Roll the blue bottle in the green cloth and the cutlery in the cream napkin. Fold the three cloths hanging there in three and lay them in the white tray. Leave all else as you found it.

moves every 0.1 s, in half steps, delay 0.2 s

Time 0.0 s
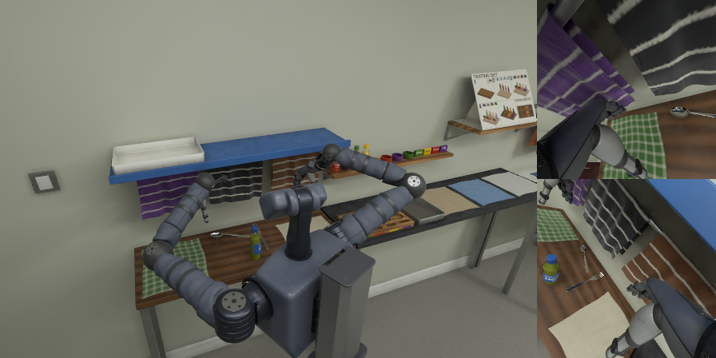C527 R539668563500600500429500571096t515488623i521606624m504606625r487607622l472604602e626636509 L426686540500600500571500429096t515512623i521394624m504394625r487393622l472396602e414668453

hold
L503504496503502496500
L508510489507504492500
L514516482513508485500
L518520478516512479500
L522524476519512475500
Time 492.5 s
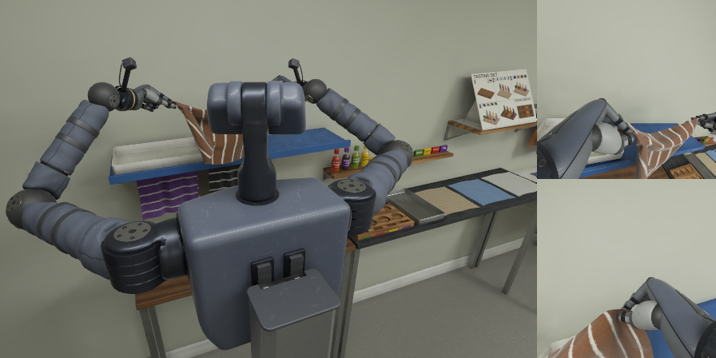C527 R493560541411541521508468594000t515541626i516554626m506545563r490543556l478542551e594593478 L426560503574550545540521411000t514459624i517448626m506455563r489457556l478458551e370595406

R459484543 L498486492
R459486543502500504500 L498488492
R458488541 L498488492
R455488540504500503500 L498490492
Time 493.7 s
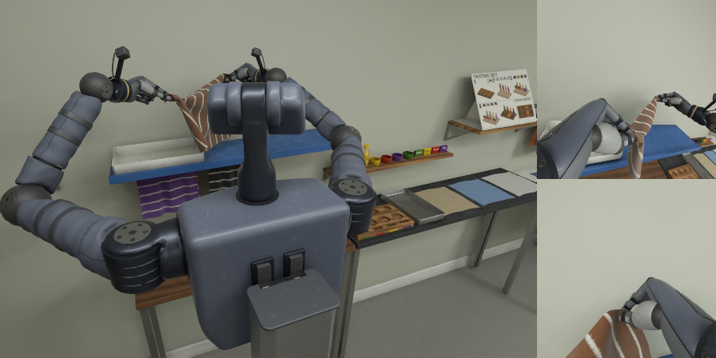C527 R462553566409536522509465593000t515541626i516554626m506545563r490543556l478542551e559587492 L425554498574550545540521411000t514459624i517448626m506455563r489457556l478458551e369591404

R489500501
R503500501
hold
hold
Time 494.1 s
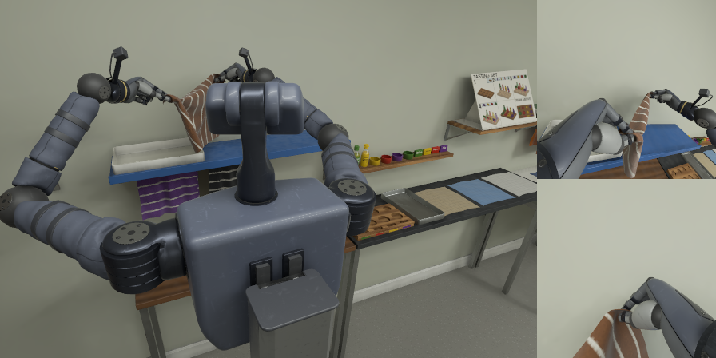C527 R453553567409536522509465593000t515541626i516554626m506545563r490543556l478542551e551586492 L424554497574550545540521411000t514459624i517448626m506455563r489457556l478458551e368592403

hold
L497502499
L497502499
hold
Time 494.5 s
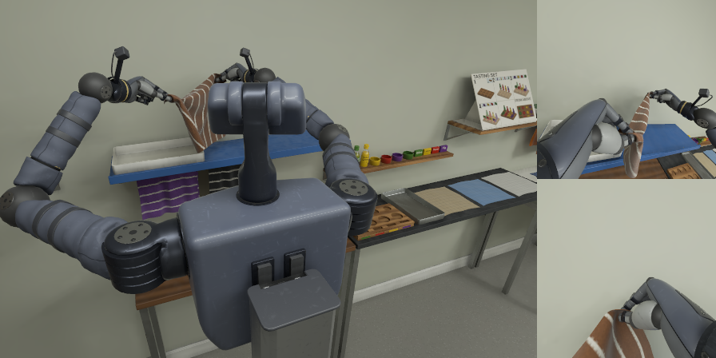C527 R454553567409536522509465593000t515541626i516554626m506545563r490543556l478542551e551586492 L425554497574550545540521411000t514459624i517448626m506455563r489457556l478458551e369592403

hold
hold
R477500503498498501500 L500498496
R452502506 L498498492
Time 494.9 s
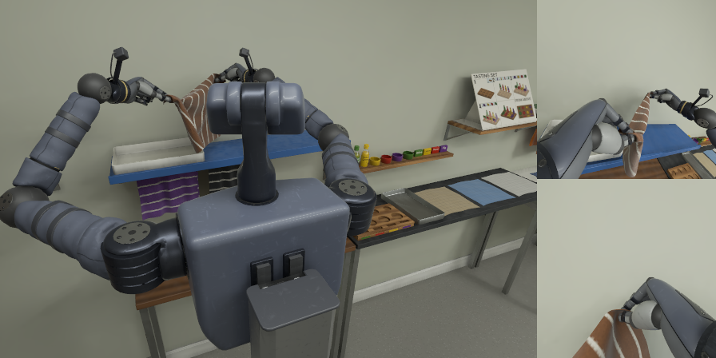C527 R454553567409536522509465593000t515541626i516554626m506545563r490543556l478542551e551586492 L425554497574550545540521411000t514459624i517448626m506455563r489457556l478458551e368592403

R436504505 L497500490
R432502502 L495500489
R435502499 L496500491
R439502499e443482488 L498498492
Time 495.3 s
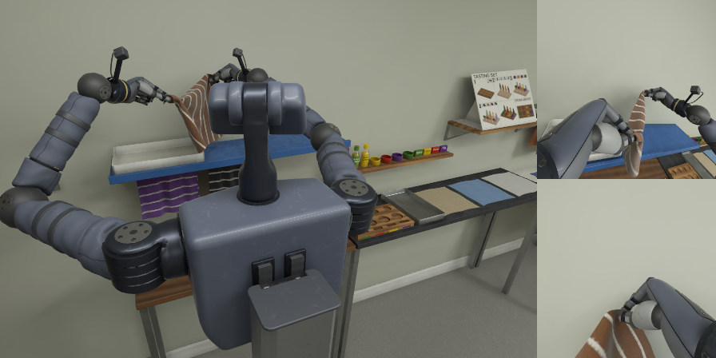C527 R446553568409536521508466594000t515541626i516554626m506545563r490543556l478542551e543585492 L425554496574550545540521411000t514459624i517448626m506455563r489457556l478458551e368592402

R442504500 L501498493
R443506497 L501500493
R441512493501500497500 L497502495
R441518493504500496500 L494504496
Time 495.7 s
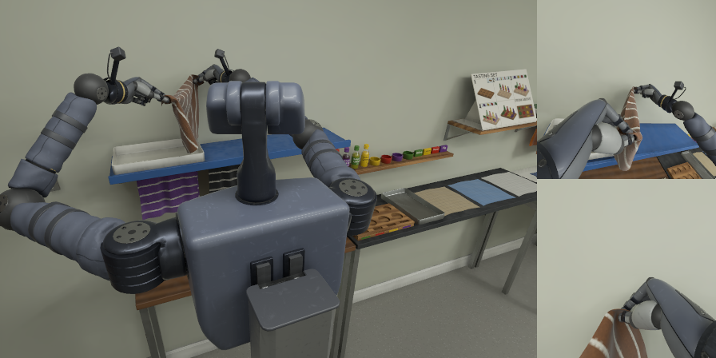C527 R431554569409536521508466594000t515541626i516554626m506545563r490543556l478542551e529581490 L424554494574550545540521411000t514459624i517448626m506455563r489457556l478458551e367592401

R450530493508500494500 L495510498
R462542494507498492500 L496514500
R471550496507498492500 L498518501
R476554496507500492500 L499520503
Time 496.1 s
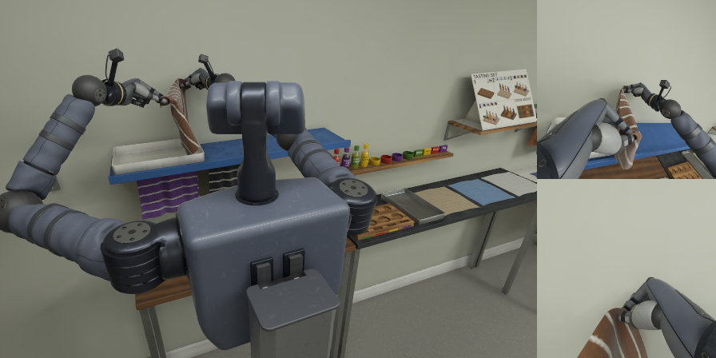C527 R419559567410538521506463593000t515541626i516554626m506545563r490543556l478542551e518581486 L423555493574550545540521411000t514459624i517448626m506455563r489457556l478458551e367593400

R480558496505500493500 L499520503
R484558495505498493500 L497520504
R491560495504498496500 L497522504
R497562499503500496500e512534507 L498524505
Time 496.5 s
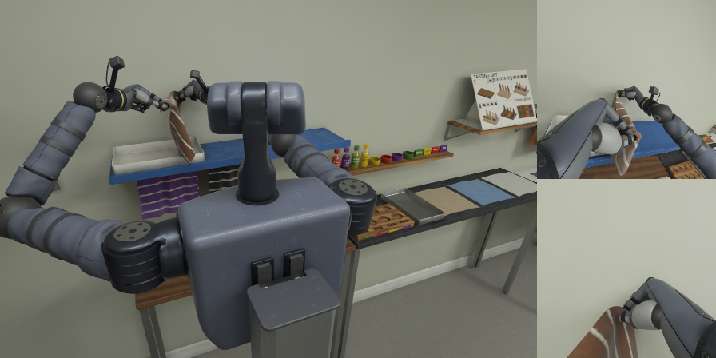C527 R413571567412542523503458591000t515541626i516554626m506545563r490543556l478542551e514586485 L422559494574550545540521411000t514459624i517448626m506455563r489457556l478458551e366595398

R502562499e515532508 L497524508
R504560498 L496524511
R504562496 L495522512
R504562494 L495524513
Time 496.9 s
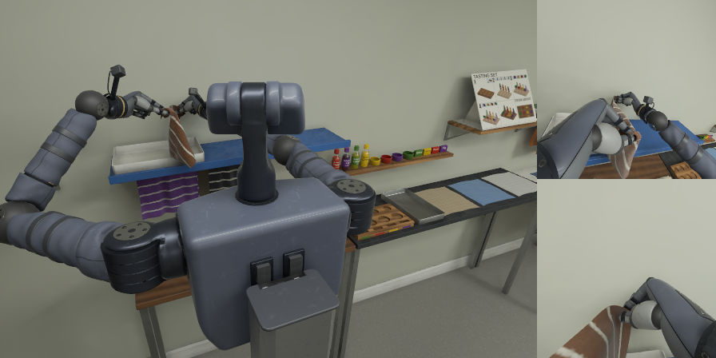C527 R412584566413544523501456590000t514541626i516554626m506545563r490543556l478542551e516594487 L421564495574550545540521411000t514459624i517448626m506455563r489457556l478458551e366598397

R503562492 L494524514
R501558493 L494522514
R502544495 L496518511
R502528495 L499512507
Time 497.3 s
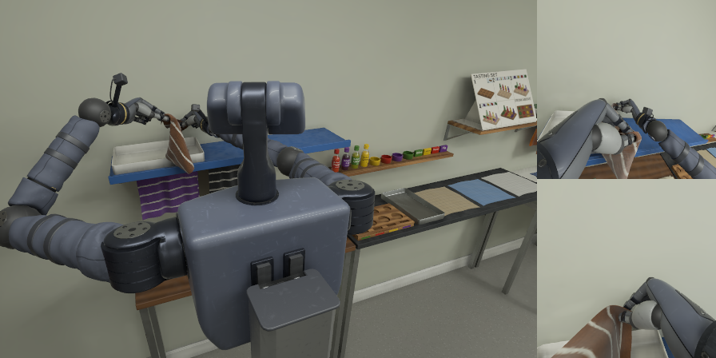C527 R413598565413544523501456590000t514541626i516554626m506545563r490543556l478542551e519604488 L420570498574550545540521411000t514459624i517448626m506455563r489457556l478458551e366601397

R503514496
hold
hold
L500500500
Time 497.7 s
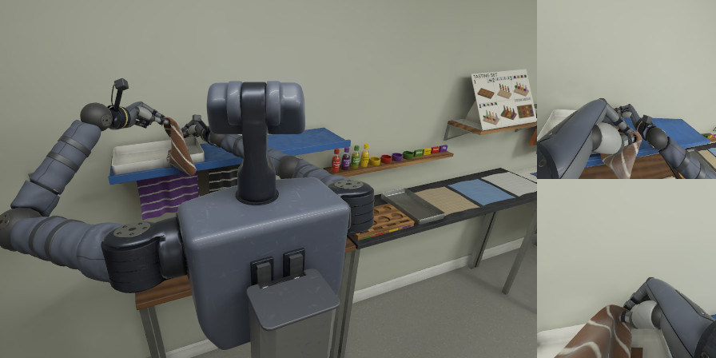C527 R413605564413544523501456590000t514541626i516554626m506545563r490543556l478542551e520610487 L420573500574550545540521411000t514459624i517448626m506455563r489457556l478458551e366603398

hold
Rt501512496i502487496r500500501
Rt501505498i501494498m500499504r500498503l501499503
Rt500500498i500499499m500500507r500499505l501497505
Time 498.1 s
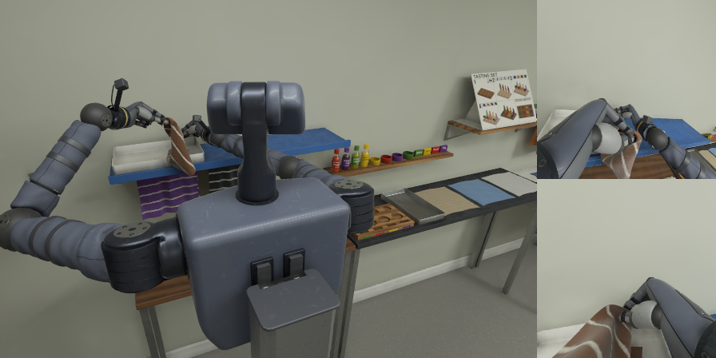C527 R413605564413544523501456590000t514541626i516554626m506545563r490543556l478542551e520610487 L420573500574550545540521411000t514459624i517448626m506455563r489457556l478458551e366603398

Rt500490498i498513500m500499510r500498505l501498507
Rt501488498i499515499
Rt501488498i499517498m500499505r500500502l500500504
Rt500494500i499507499r500500502
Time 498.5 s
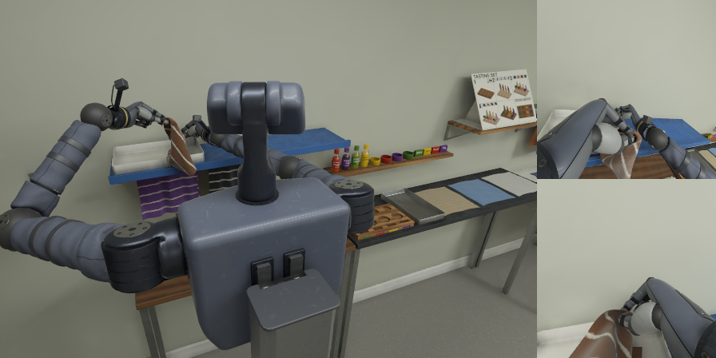C527 R413605564413544523501456590000t515535625i516557626m506544571r490541561l479539557e520610487 L420573500574550545540521411000t514459624i517448626m506455563r489457556l478458551e366603398

Rt500499500i500501500r500500502
R504496500t500499501i500500501r500500502
R516488505r500500502
R529480510t500498500i500502500
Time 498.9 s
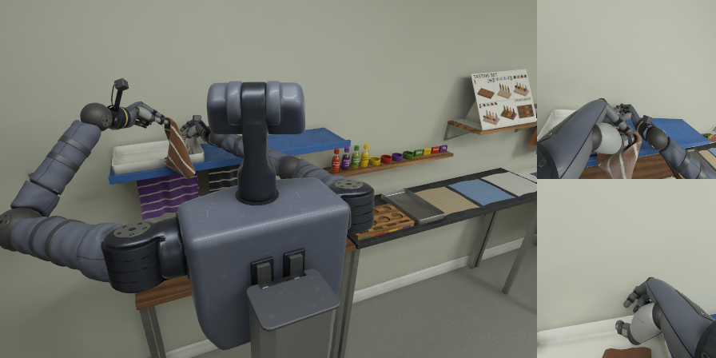C527 R413605564413544523501456590014t515526624i515568625m506543575r490541564l478539559e520610487 L420573500574550545540521411000t514459624i517448626m506455563r489457556l478458551e366603398

R540472509e541482515
R547466501t500499500e551482517
R548464490e558490514
R546470475
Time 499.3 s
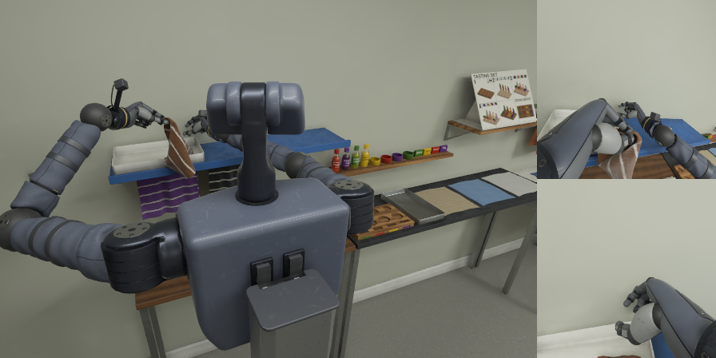C527 R420600566413544523502456590016t515525624i515569625m506543575r490541565l478539560e526608489 L419573500574550545540521411000t514459624i517448626m506455563r489457556l478458551e366603398

R544478467
R544486463499498503500
R545494460497494508500
R545500460495490513500
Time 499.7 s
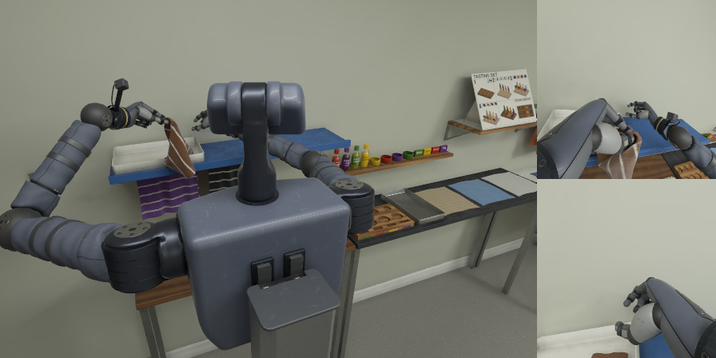C527 R430594560413544523502456590017t515524624i515569625m506543575r490541565l478539560e538607492 L420573500574550545540521411000t514459624i517448626m506455563r489457556l478458551e366603398

R544502458494490514500e562526494
R541502457494492514500e556524492
R540500454495492513500
R536502451495490512500
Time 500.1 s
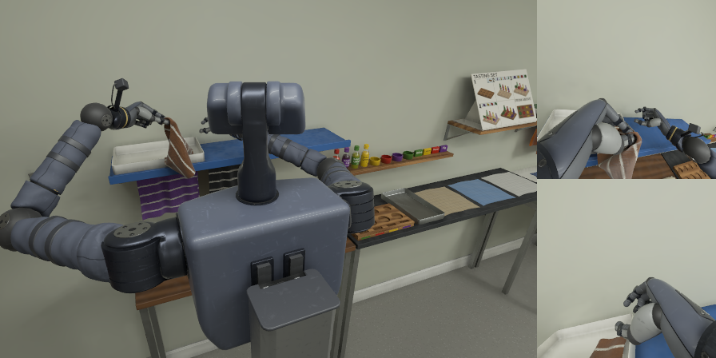C527 R439594550408537517500459591017t515524624i515569625m506543575r490541565l478539560e552613491 L420573500574550545540521411000t514459624i517448626m506455563r489457556l478458551e366603398

R534502452493490512500
R533504450494490514500
R531502449495492513500
R528504448494490514500
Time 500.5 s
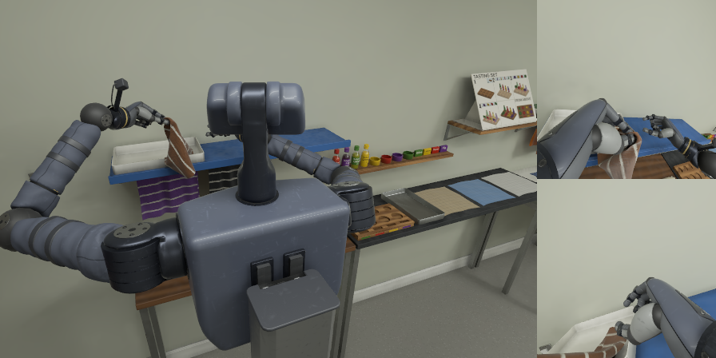C527 R447594540404528509498464593017t515524624i515569625m506543575r490541565l478539560e563620488 L420573500574550545540521411000t514459624i517448626m506455563r489457556l478458551e366603398

R524510448492488520500e535534476
R522518449491486522500e531544472
R520526450490486521500
R519534453490486521500
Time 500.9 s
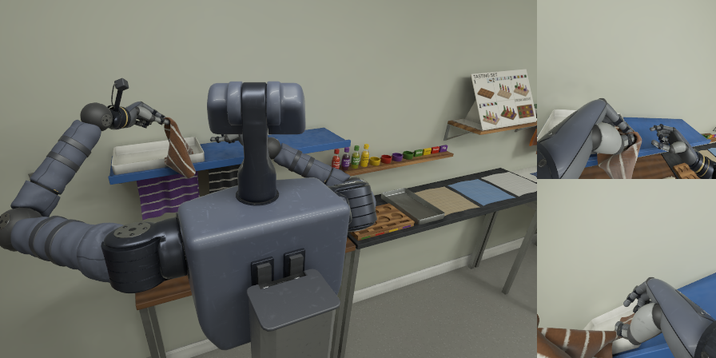C527 R453595528401515501496468595017t515524624i515569625m506543575r490541565l478539560e571627483 L420573500574550545540521411000t514459624i517448626m506455563r489457556l478458551e366603398

R517540458491486522500
R514546464492488520500
R507550470495492512500
R499554471498496505500
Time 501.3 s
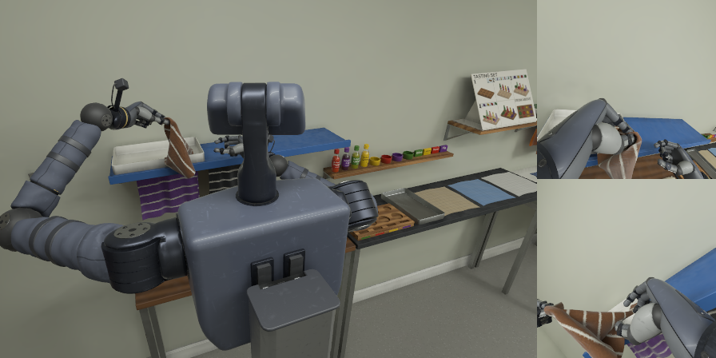C527 R457602518401499490491474596017t515524624i515569625m506543575r490541565l478539560e575640475 L420573500574550545540521411000t514459624i517448626m506455563r489457556l478458551e366603398

R493556477
R489550483
R491538491
R494522496
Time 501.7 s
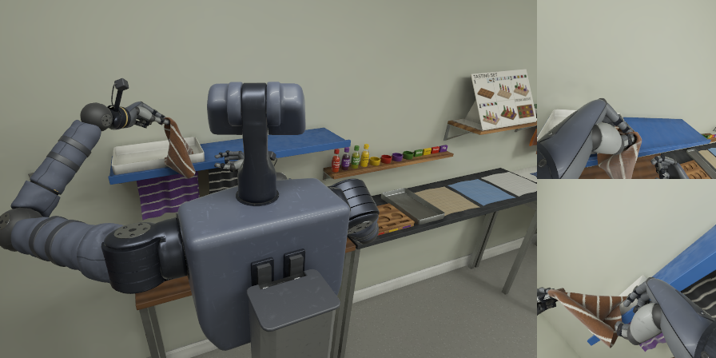C527 R457614512401495488489475596017t515524624i515569625m506543575r490541565l478539560e575651466 L420573500574550545540521411000t514459624i517448626m506455563r489457556l478458551e366603398

R497508499
hold
hold
R496508502499498507500t500502500i500499500
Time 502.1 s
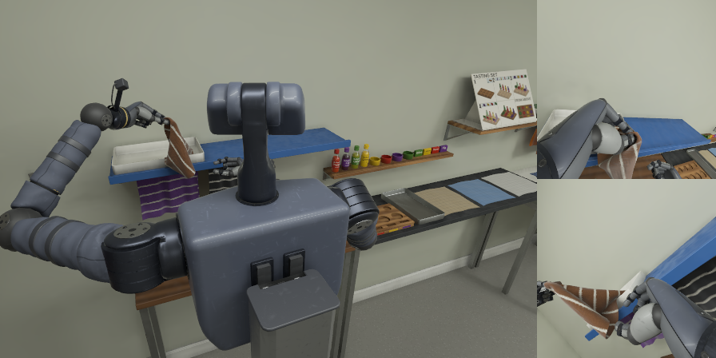C527 R456618511401495488489475596017t515524624i515569625m506543575r490541565l478539560e574655463 L420573500574550545540521411000t514459624i517448626m506455563r489457556l478458551e366603398

R493516504497498513500t500507499i500495499m500500498r500500499l501500498
R488522504496496520500t500502500i500499500m500501500r500499501l501500500
R486526503494494525500t500505499i500496499m500500498r500500499l500500499
R483528502493494526500t500499500i500501500m500500501r500500501l500500501
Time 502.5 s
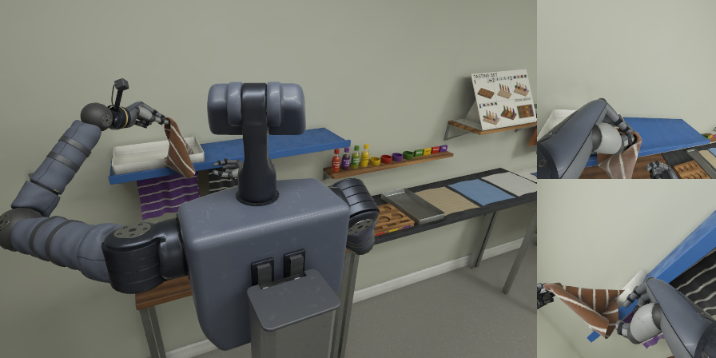C527 R455619512401490487489475596014t515526624i516568625m506543574r490541565l479539559e571657460 L420573500574550545540521411000t514459624i517448626m506455563r489457556l478458551e366603398

R481526503493494526500t500504499i500497499m500500499r500500499l500500499
R480522501494494525500t500499501i499502501m500500501r500500501l500500501
R478520500494494525500t500503500i500498500m500500499r500500499l500500499
R476516501494494525500t500499501i500501501m500500501r500500501l500500501
